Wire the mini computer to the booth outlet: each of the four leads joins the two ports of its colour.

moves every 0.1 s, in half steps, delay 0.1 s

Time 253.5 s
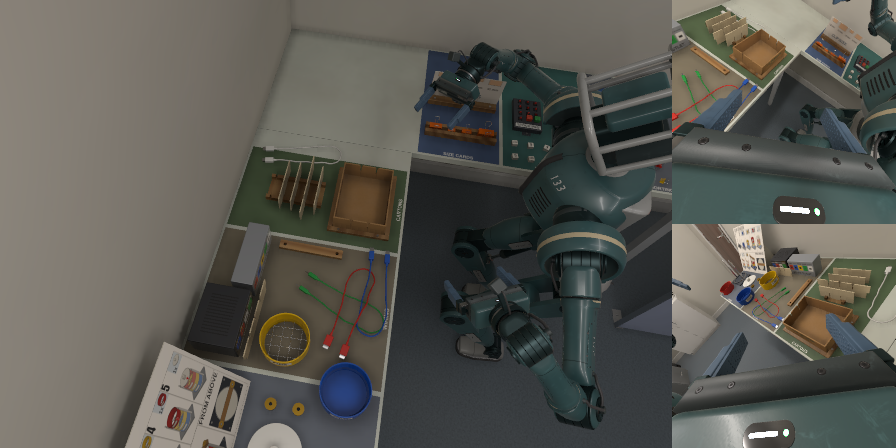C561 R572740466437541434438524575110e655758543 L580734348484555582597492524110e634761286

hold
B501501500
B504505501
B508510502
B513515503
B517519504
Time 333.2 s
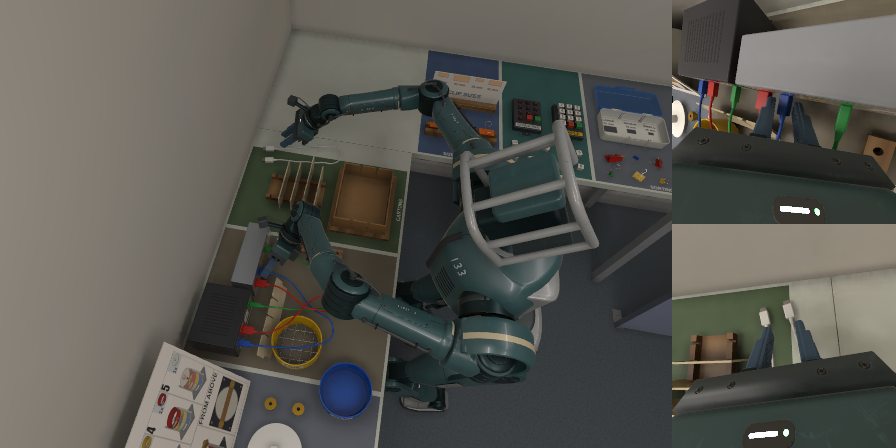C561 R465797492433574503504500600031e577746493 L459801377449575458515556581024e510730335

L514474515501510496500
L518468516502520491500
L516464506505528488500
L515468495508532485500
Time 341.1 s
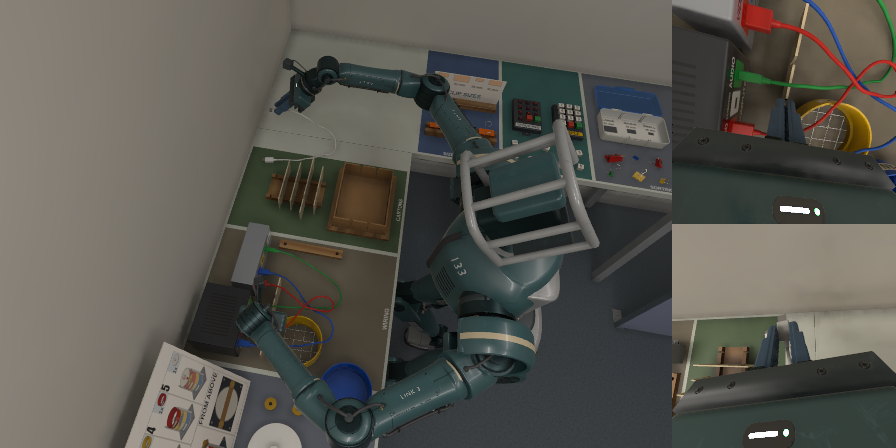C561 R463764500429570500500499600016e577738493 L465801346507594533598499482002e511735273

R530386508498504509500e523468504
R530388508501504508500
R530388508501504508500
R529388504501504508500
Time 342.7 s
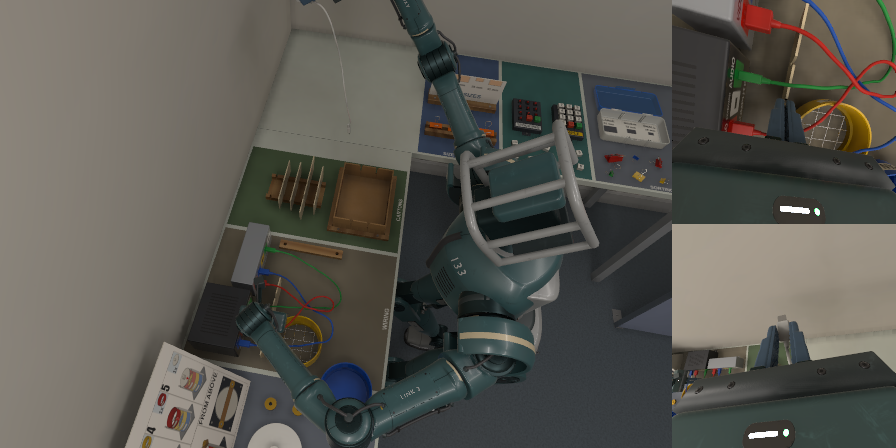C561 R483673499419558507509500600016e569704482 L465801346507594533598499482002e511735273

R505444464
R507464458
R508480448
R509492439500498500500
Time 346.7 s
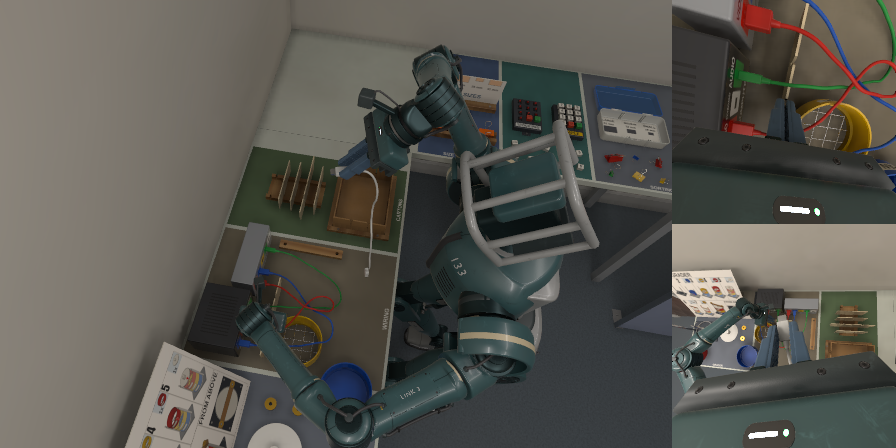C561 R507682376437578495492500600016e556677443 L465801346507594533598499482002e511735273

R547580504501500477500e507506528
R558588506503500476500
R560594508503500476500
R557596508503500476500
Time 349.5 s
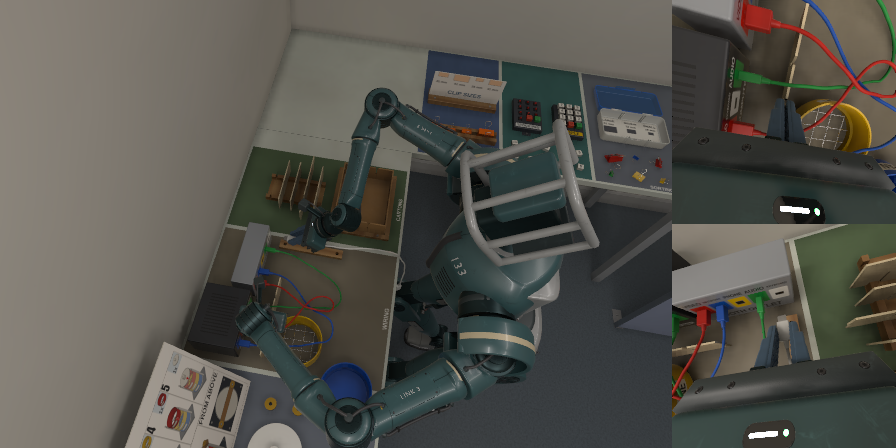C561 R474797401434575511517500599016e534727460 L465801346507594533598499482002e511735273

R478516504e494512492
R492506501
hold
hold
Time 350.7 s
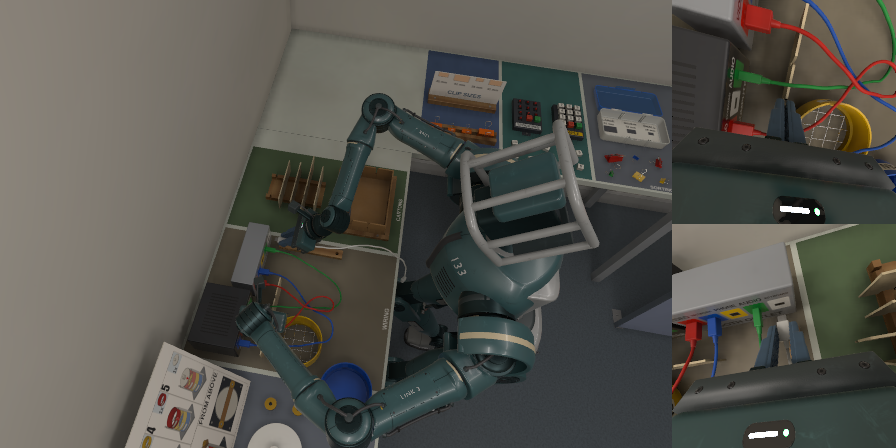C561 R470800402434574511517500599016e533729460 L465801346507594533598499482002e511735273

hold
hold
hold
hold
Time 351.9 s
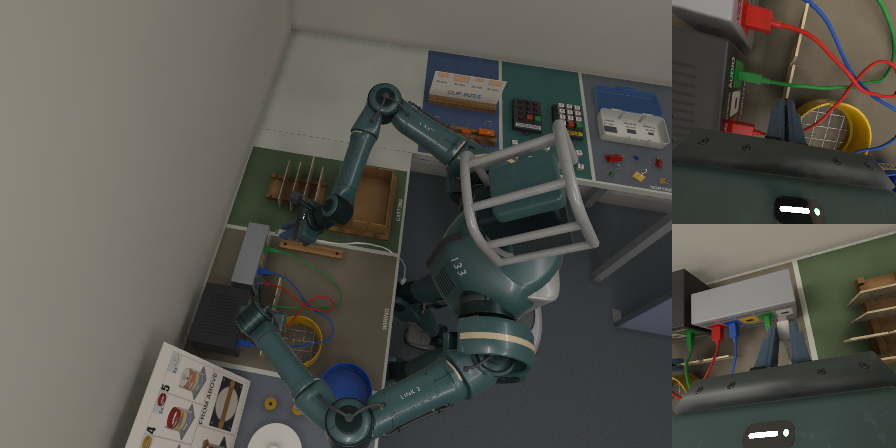C561 R471785402434574511516500599016e536722461 L465801346507594533598499482002e511735273

R505394467498492499500e514446491
R505394467500490497500e514448491
R505394467500490497500e513450488
R505392467500492500500
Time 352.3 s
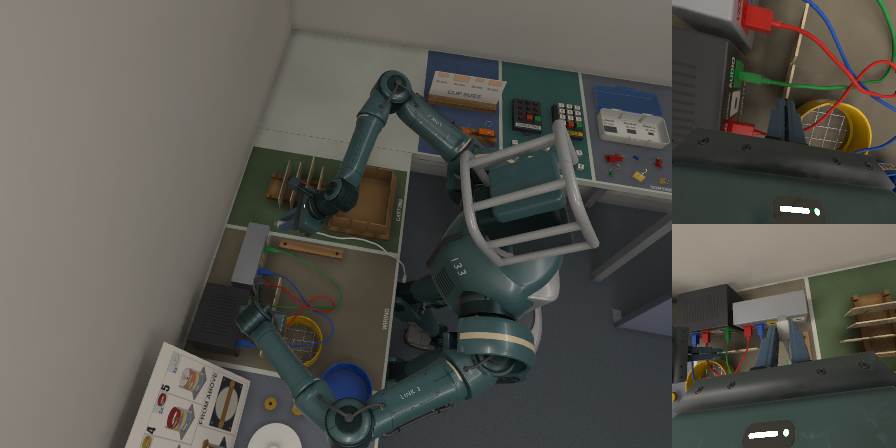C561 R472760394434575506510500600016e539708459 L465801346507594533598499482002e511735273

R508392467500492500500
R507394468501490498500
R507394468500490497500
R506394466498490499500
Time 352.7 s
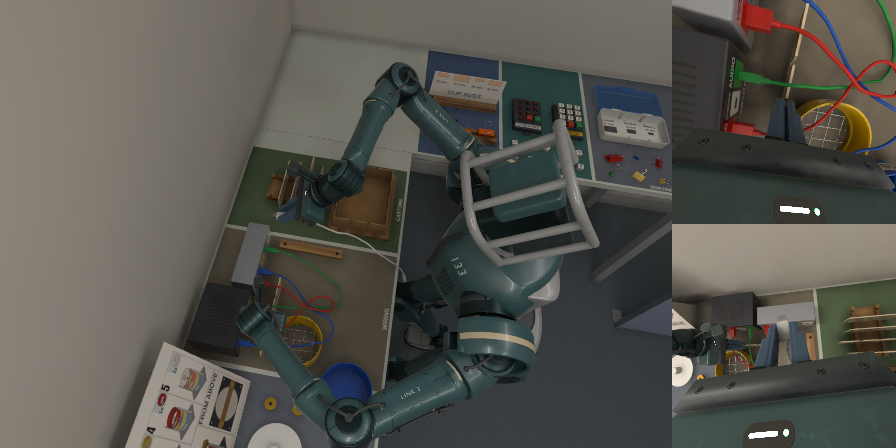C561 R474738388435576502503500600016e541699455 L465801346507594533598499482002e511735273

R508394467500492500500e514456469
R507398468500492500500e513458464
R507404468500492500500e510464464
R507412468500490497500e508470464
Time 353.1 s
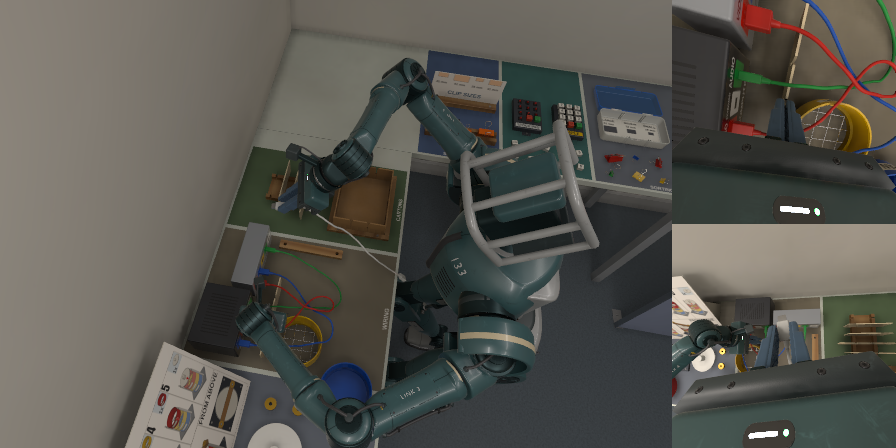C561 R475719382435576498498500600016e543692450 L465801346507594533598499482002e511735273

R508422475
R509432484500496500500
R506444490
R504454493500498500500
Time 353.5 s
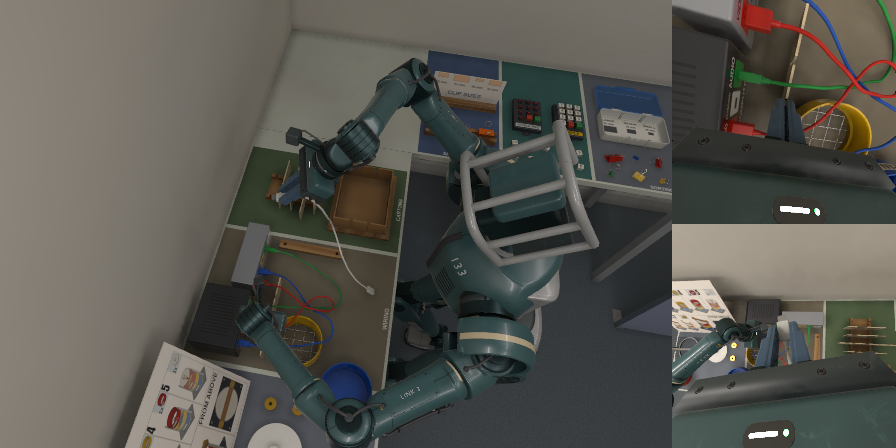C561 R477702377436577496493500600016e545686442 L465801346507594533598499482002e511735273

R502466494500498500500
R501474498
R500482500
R500486500
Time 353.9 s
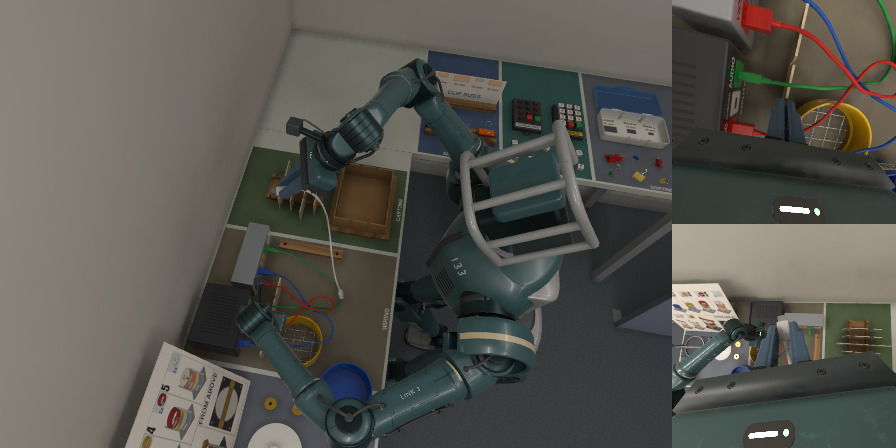C561 R477696376436577495492500600016e546684439 L465801346507594533598499482002e511735273

hold
hold
hold
hold
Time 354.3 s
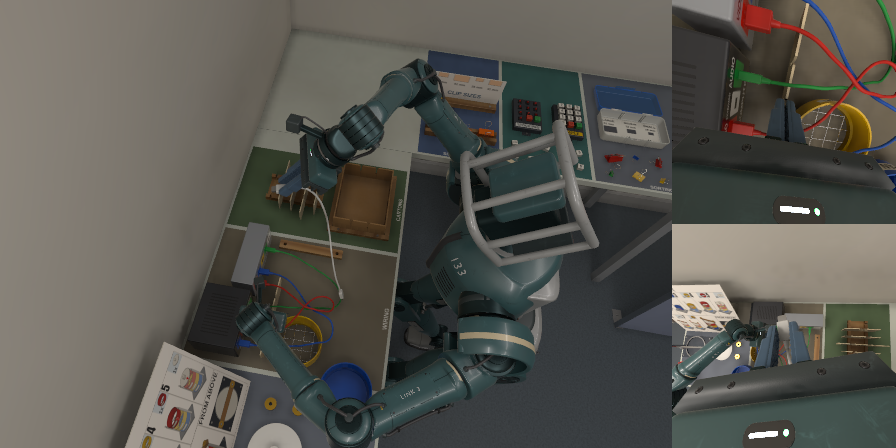C561 R478695376436577495492500600016e546684439 L465801346507594533598499482002e511735273

hold
hold
hold
hold
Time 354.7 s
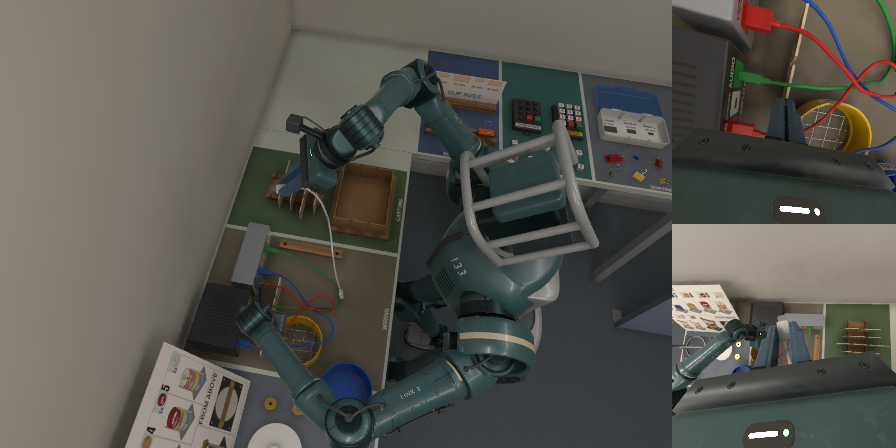C561 R477695376436577495492500600016e546684439 L465801346507594533598499482002e511735273

R514498491500496500500
R530496478500490497500
R548494467501488496500
R557494462501488496500
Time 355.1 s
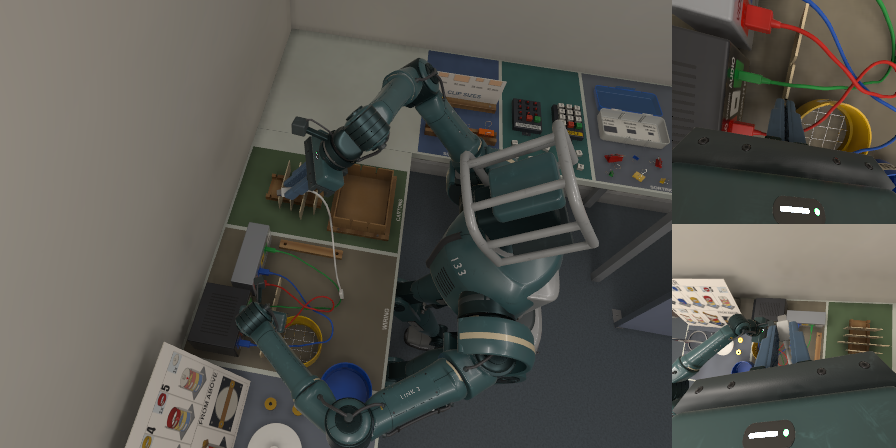C561 R483694372437577492487500599016e547683439 L465801346507594533598499482002e511735273

R567496460500488497500
R573498466501490496500
R578504478502494491500
R580510491502496486500
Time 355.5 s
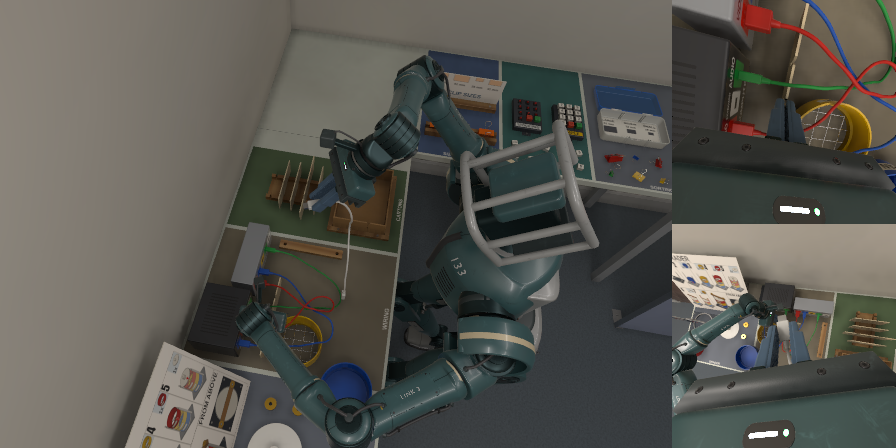C561 R498694365441580488480500598016e550680438 L465801346507594533598499482002e511735273

R578518505502498486500
R574528512502500486500
R569542513503500484500
R563554513505500483500
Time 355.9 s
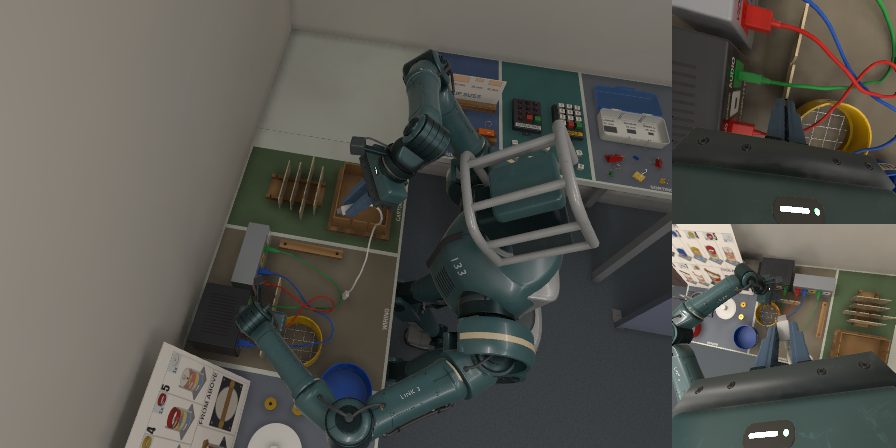C561 R513700367449585489480500598016e552680443 L465801346507594533598499482002e511735273

R558568513504500477500e499510523
R552580517505500473500
R544592520504500477500
R535600523503500487500
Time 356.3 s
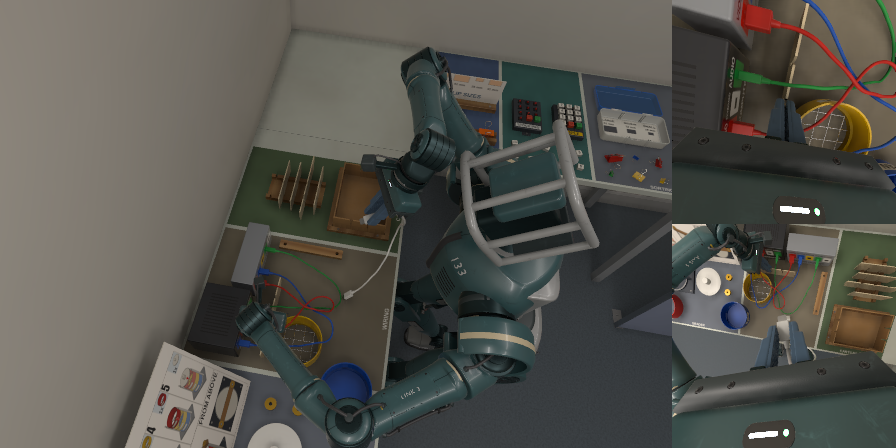C561 R523713370462592492480500598016e552681446 L465801346507594533598499482002e511735273

R518602531501500493500
R499600537501500496500
R481596542500500500500
R469592547499500504500
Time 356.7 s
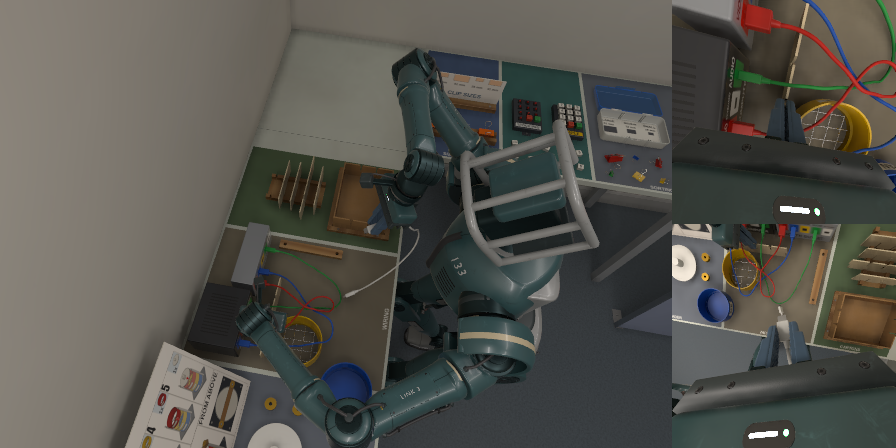C561 R525737378466594493480500598016e548692457 L465801346507594533598499482002e511735273

R462588549498506509500
R458586548498510511500e503544542
R450584541500516516500e499538531
R443584538500518518500e491538519
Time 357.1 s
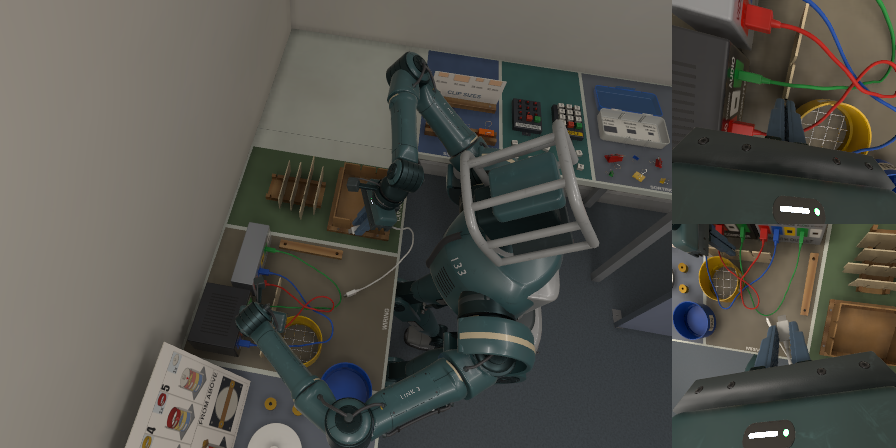C561 R516755387458591494486500599016e548702466 L465801346507594533598499482002e511735273

R436584534498520520500e484542512
R431580530498520520500e479544506
R430580529500520518500e474546499
R428578527500520518500e473548495
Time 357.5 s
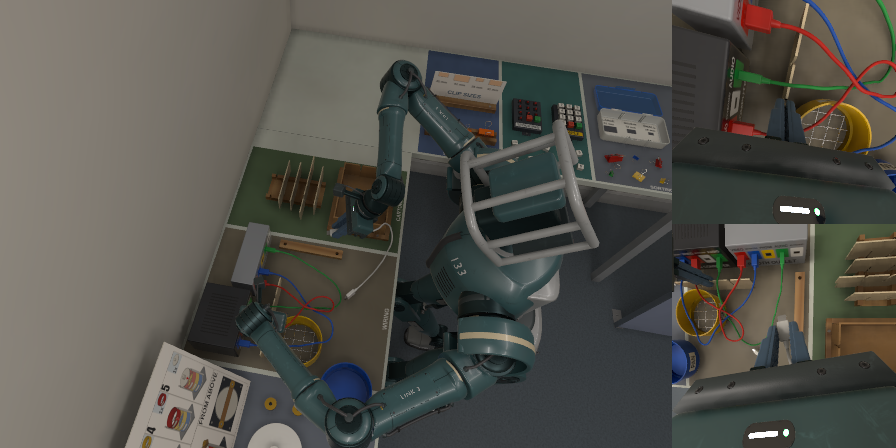C561 R503772394446584500500500600016e544711467 L465801346507594533598499482002e511735273

R427576526500518518500e472546489
R421572523501518517500
R414564522502516515500
R411558520502514515500
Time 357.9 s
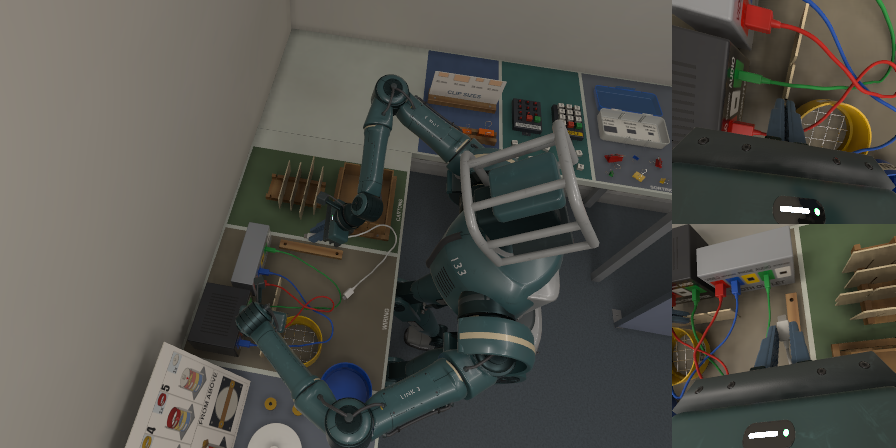C561 R489786398438578507511500599016e539718465 L465801346507594533598499482002e511735273

R419550516501510511500
R431544511500506506500e482528481
R445538511
R459530507
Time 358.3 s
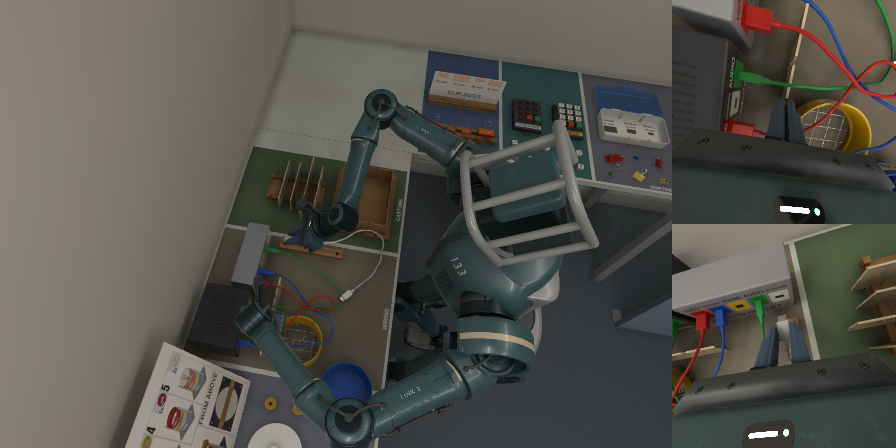C561 R474796401434574511517501598016e535727462 L465801346507594533598499482002e511735273

R478518504
hold
hold
hold
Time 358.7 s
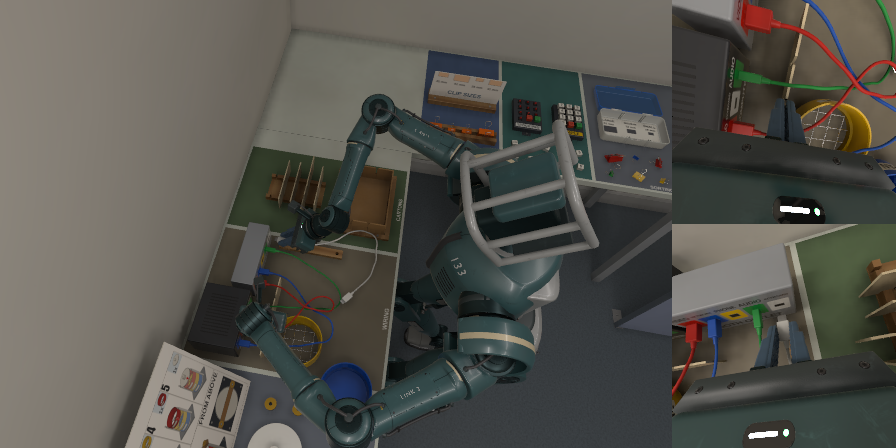C561 R470800402434574511517501598016e533730460 L465801346507594533598499482002e511735273

R500500500
hold
hold
hold
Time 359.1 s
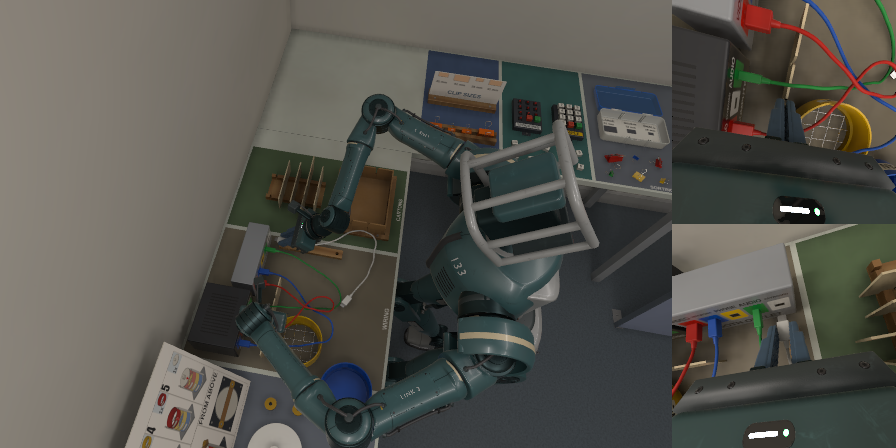C561 R470800402434574511517501598016e533730460 L465801346507594533598499482002e511735273

hold
hold
hold
hold
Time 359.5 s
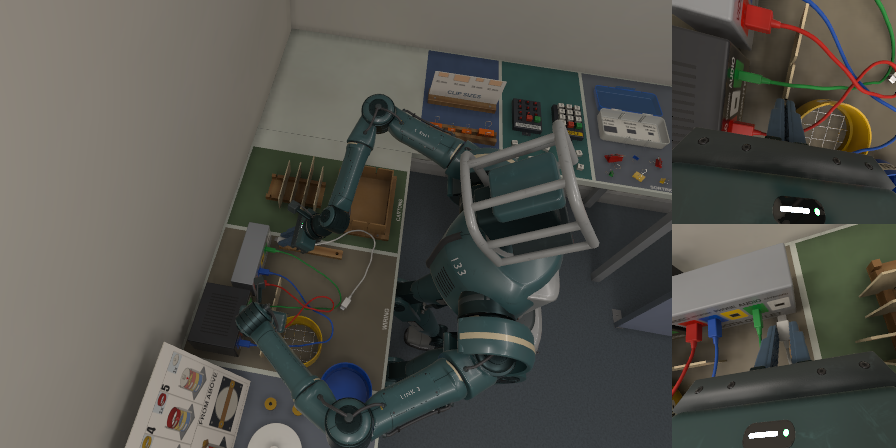C561 R470800402434574511517501598016e533730460 L465801346507594533598499482002e511735273

hold
hold
hold
hold
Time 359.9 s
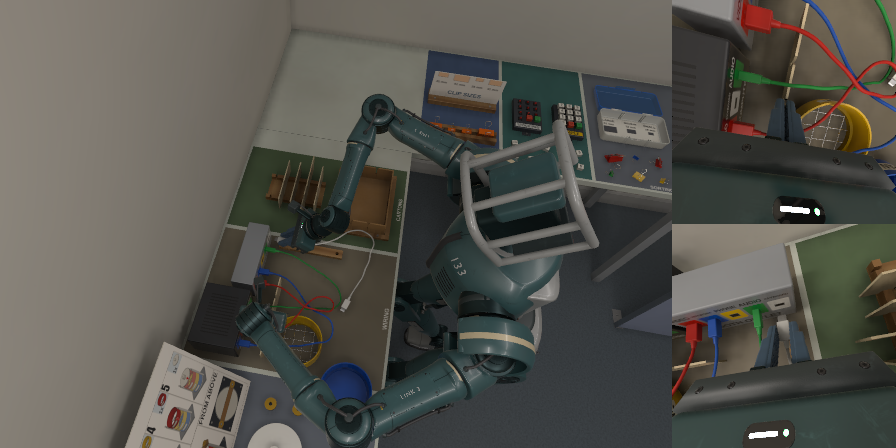C561 R470800402434574511517501598016e533730460 L465801346507594533598499482002e511735273

hold
R489500501
R478500504
R475500504
R478500504
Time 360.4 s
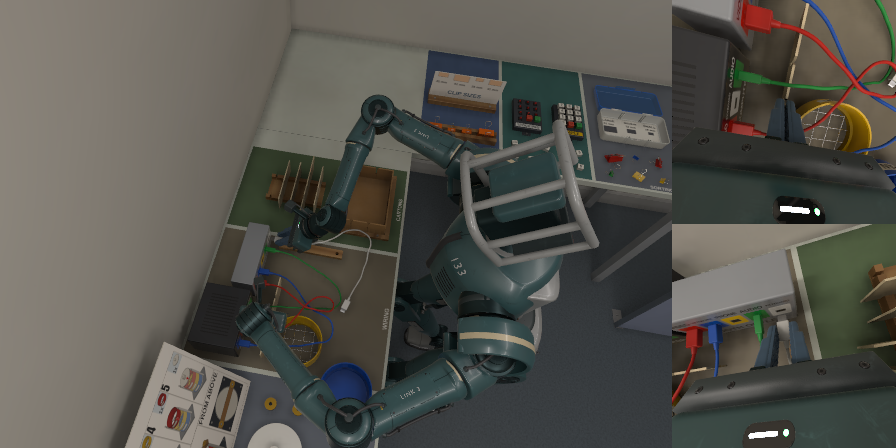C561 R466800403434574511517501598016e533730459 L465801346507594533598499482002e511735273

R476500503
R475500504
R478500504
hold
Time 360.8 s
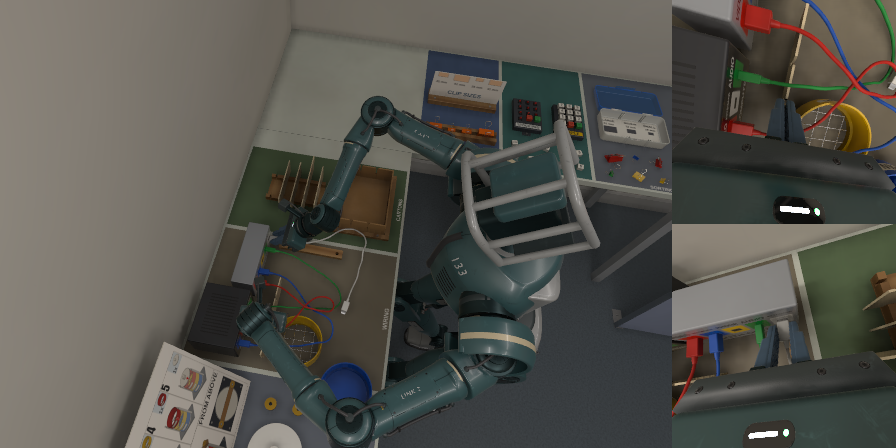C561 R463800403435575511517501598016e532730459 L465801346507594533598499482002e511735273

hold
R479500506
R471500506e495494490
Re495494490
R472500507500500506500 L497502500
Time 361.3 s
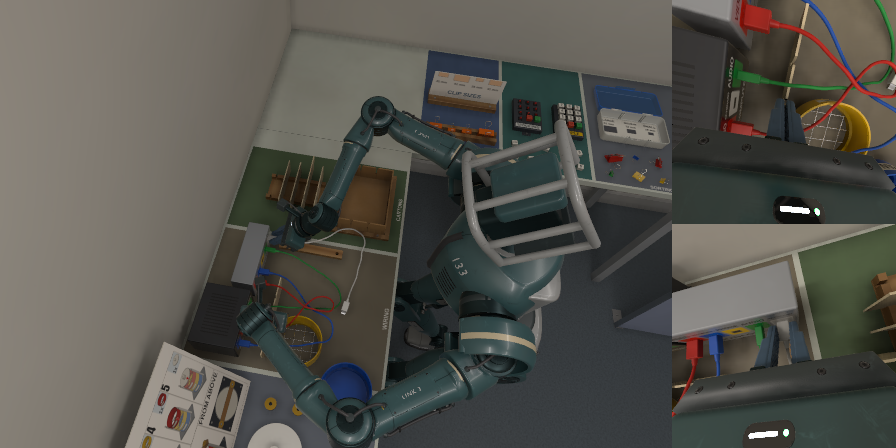C561 R463800403436576511517500599016e532730458 L466801346507594533598499482002e511735273

R486500504
R499500502
R503500500
hold
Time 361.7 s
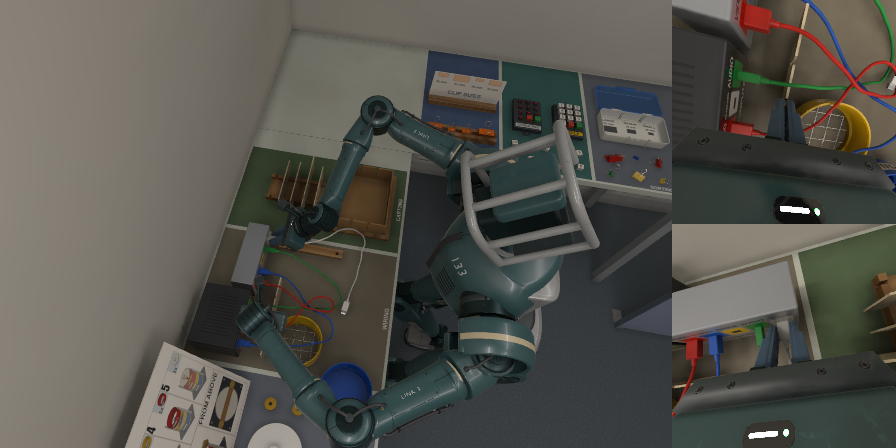C561 R463800403434575511517501599016e532729459 L466801346508594533598498482002e511735273

hold
R500500500500500500510
R501500498500500500508
hold
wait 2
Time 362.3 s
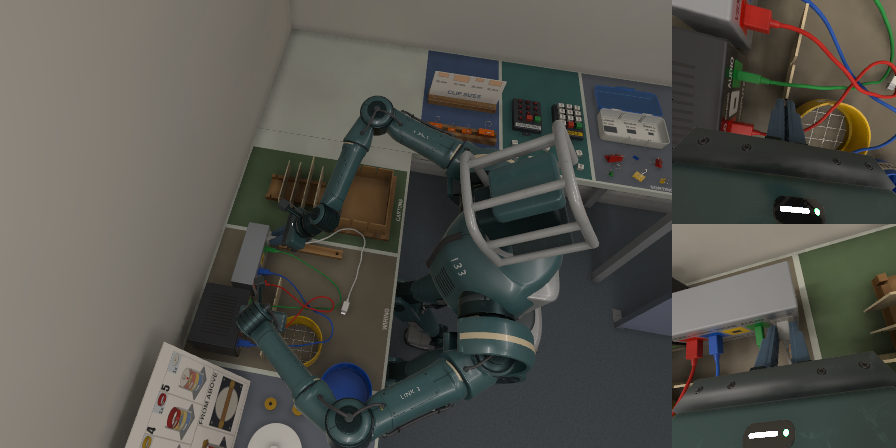C561 R463800403434574511517501599019e532730459 L466801346507594533598499482002e511735273

hold
R499500502
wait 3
R511488499 L497500500500500500514
R521476497500498500507
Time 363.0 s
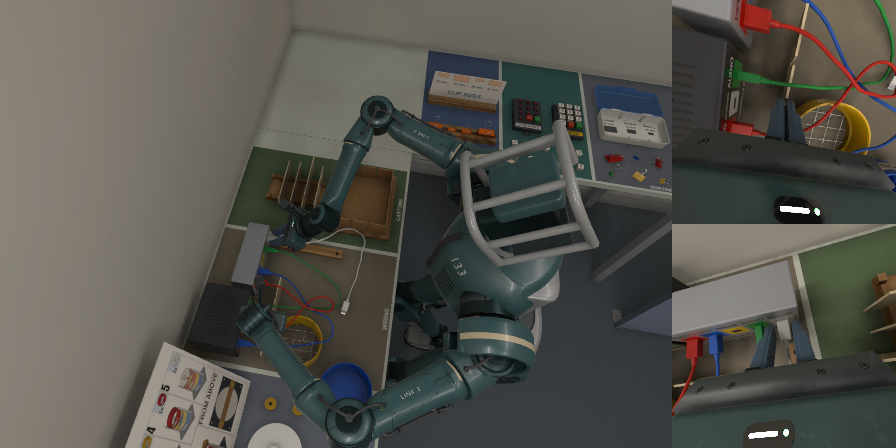C561 R463800403434574511517501599024e533729459 L466801346507594533598499482002e511735273

R531466492500488500500
R536462489501476498500
R543464485501468498500 L498490496
R545470479501464498500 L499478492
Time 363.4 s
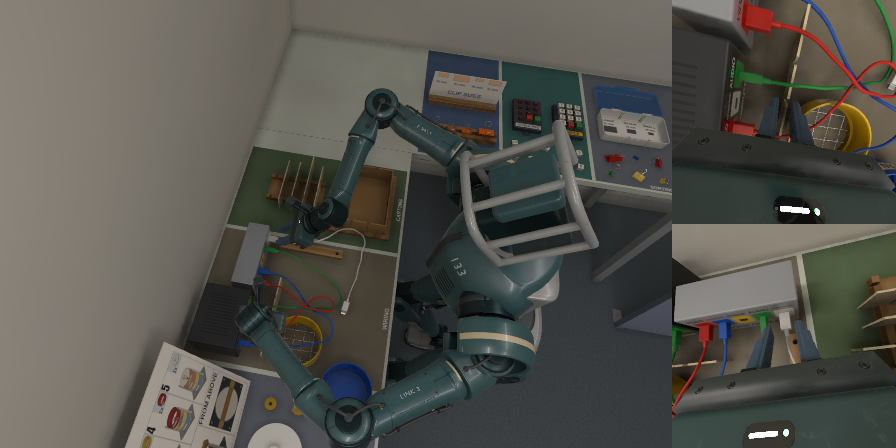C561 R470792402433574504506500600031e537725465 L465801346507594533598499482016e511735273

R548476476500464500500e529478531 L498458485
R551480476500464500500e529480528 L497446479
R552484474501464498500e527484527 L497434470504492501500
R554490473501462498500e526488522 L500430460507484501540
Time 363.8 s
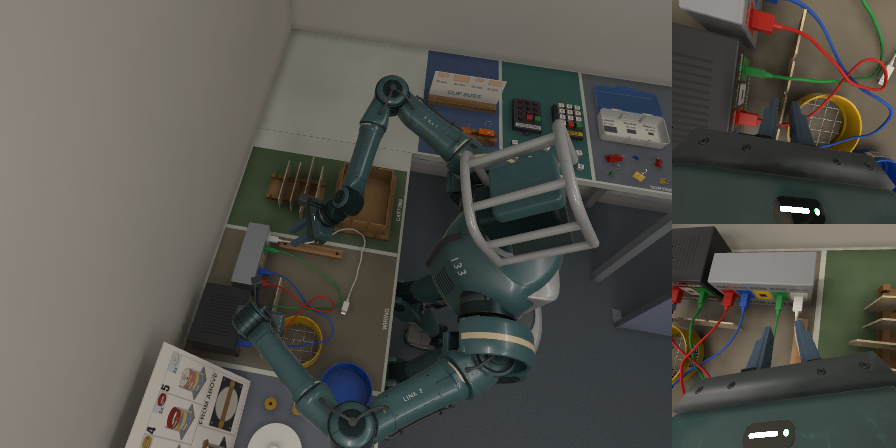C561 R481787397434574487480500598031e543721471 L465792342507594533598499482016e513731269

R553494470501462498500 L506440444511476502540
R553498467500464497500 L513458431511470502540
R550504464500464497500 L518470422514468502540e564494421
R550508461501464498500 L519476421514468502540
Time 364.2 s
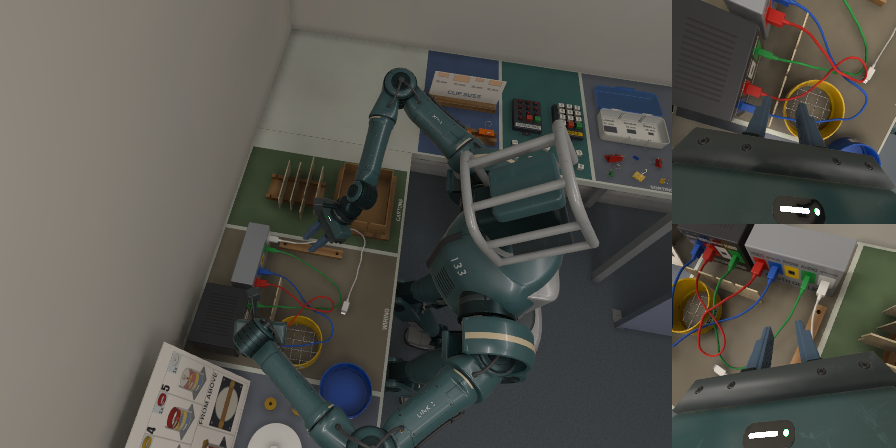C561 R492786390441575470455500589031e547719474 L466780330498591541600501501044e524728254

R549512463500462500500 L521476422514466502540
R547516462500462500500e500498500 L521478422513466503540
R547520462500464497500e494496492 L519478424513468503540
R547520459501464498500e488494487 L517480427513468501535
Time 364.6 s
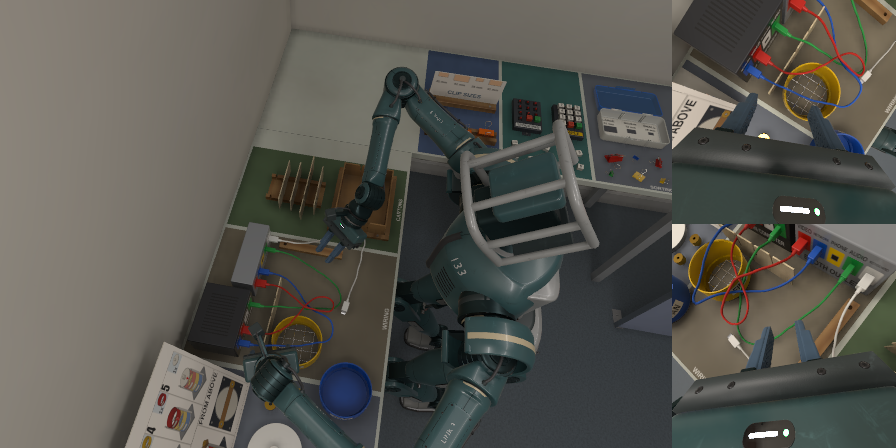C561 R502789382451575456433499574031e547719474 L470775314485586548597502525080e540730240

R546522460501462498500 L512482441514468502500
R546520460501462498500 L509486457513470503500
R546520463501464498500 L506492476507482501500
R546520463498464499500e481488476
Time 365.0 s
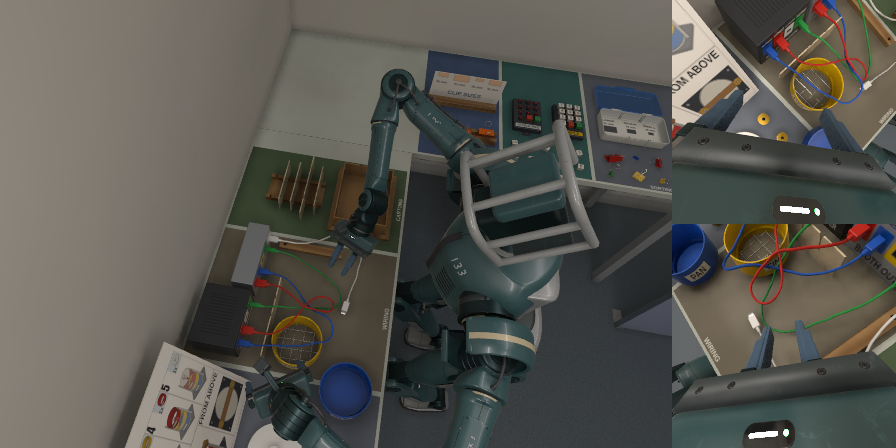C561 R511793374465576446416500554031e543719470 L473772302473581552589501545110e551733234

R539518471500462497500e482474469
R528512477501464498500e485468468 L500502500500500500500
R515506486500478500500e492478479 L500502500
Re497492492
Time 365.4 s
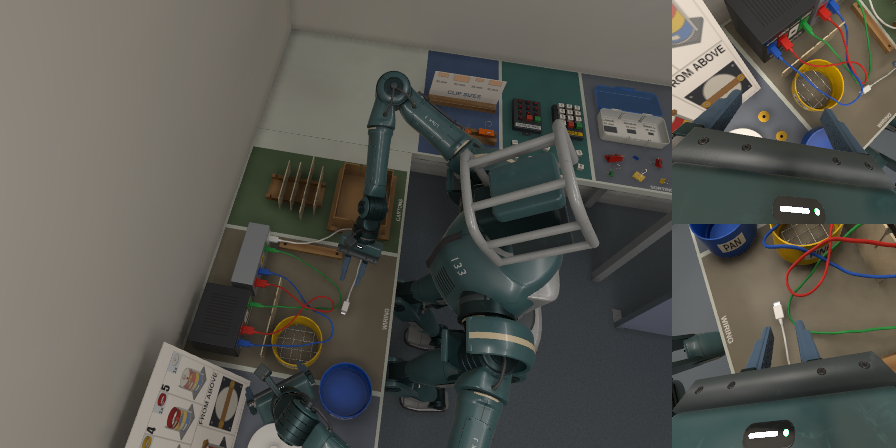C561 R518796368480577439405500531031e540714464 L473772302473581552589500546110e551733234

hold
hold
hold
R505526491500500500493
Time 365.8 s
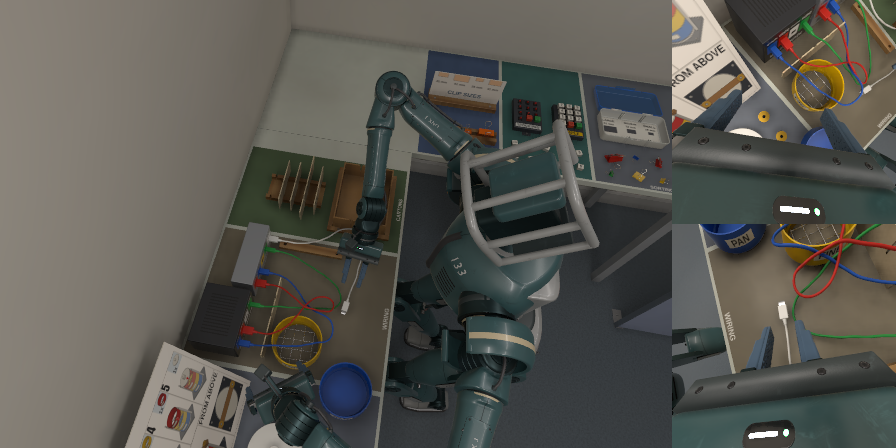C561 R519797368481576438405500530031e540714464 L473772302473581552589500546110e551733234

R509552481
R506562481
R499554486500502500500
R496538489
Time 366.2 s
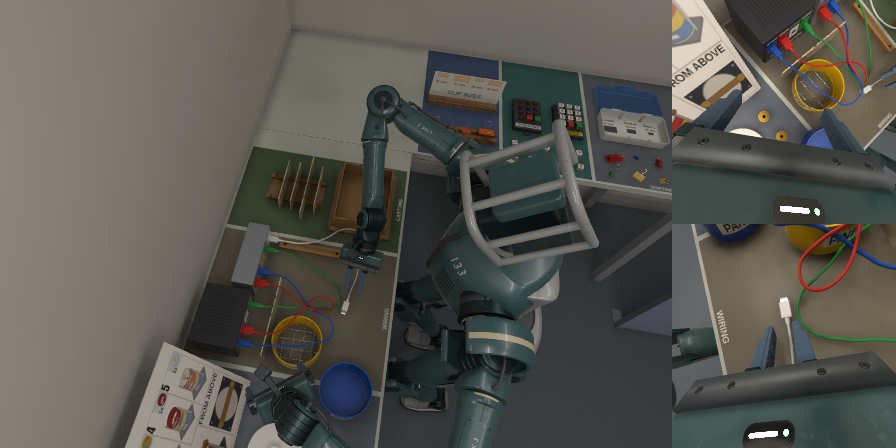C561 R520807365481576438405501530024e536729464 L473772302473581552589500546110e551733234

R494522489
R489508485e487502481
R487502478
R487500470
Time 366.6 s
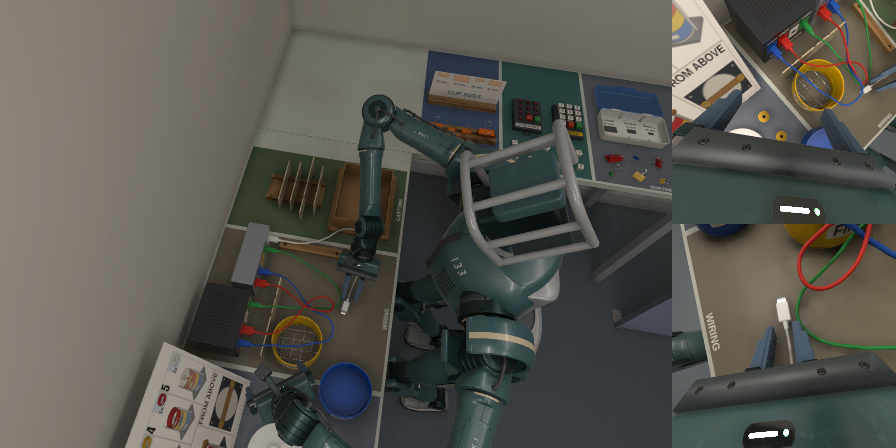C561 R518810362481576438405500530024e534731461 L473772302473581552589500546110e551733234

R487502467
R491502476
hold
hold
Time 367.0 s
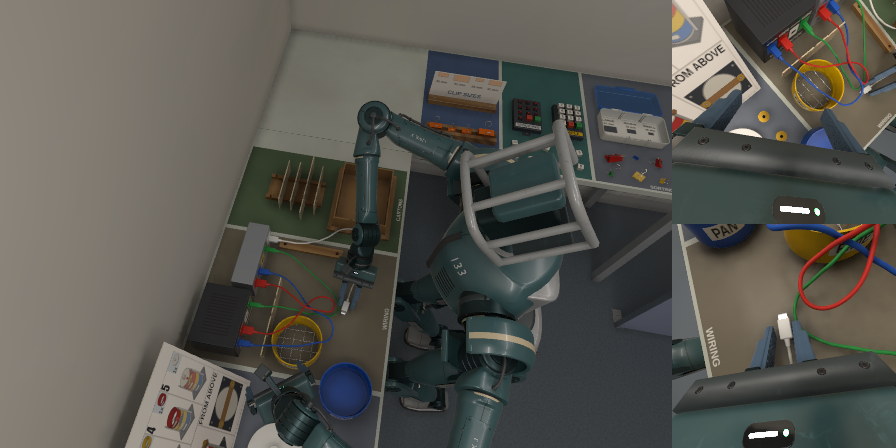C561 R516810357481577439405500531024e531732457 L473772302473581552589500546110e551733234

R500502500500500500476
hold
hold
hold
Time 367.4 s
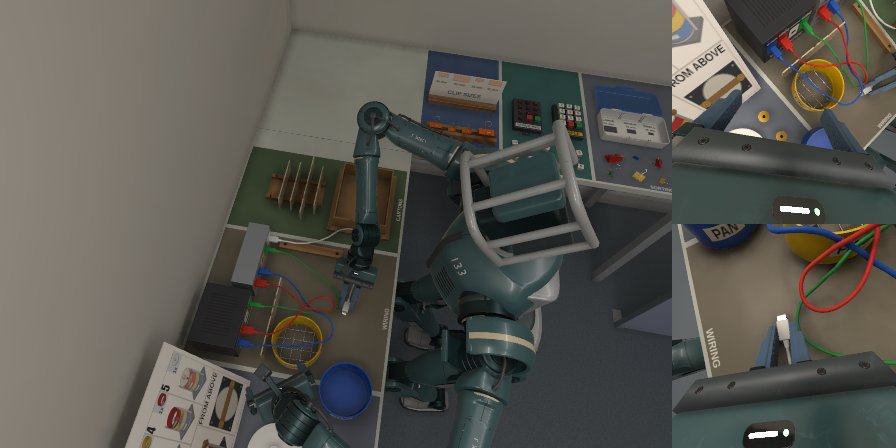C561 R516810357481577439405500531016e531732457 L473772302473581552589500546110e551733234

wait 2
R500486500
R500470500
R500450500500508500500e506462502
R498438499500520500500e507470504
